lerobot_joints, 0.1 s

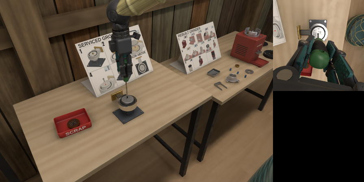R joints 137 -7 34 82 -22 -61 131, 775 125 258, -1 -3 -100, -100 -1 1, 31. Torso joints 656. Camera 78 317 704, 74 -26 -62, -34 -94 -2
{"j1.pos": 136.6, "j2.pos": -6.7, "j3.pos": 33.9, "j4.pos": 82.2, "j5.pos": -22.3, "j6.pos": -60.7, "j7.pos": 130.9, "grip.pos": 27, "t1.pos": 656.1}

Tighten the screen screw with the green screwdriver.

{"j1.pos": 138.7, "j2.pos": -10.8, "j3.pos": 28.5, "j4.pos": 81.5, "j5.pos": -13.9, "j6.pos": -60.2, "j7.pos": 153.1, "grip.pos": 19, "t1.pos": 655.6}
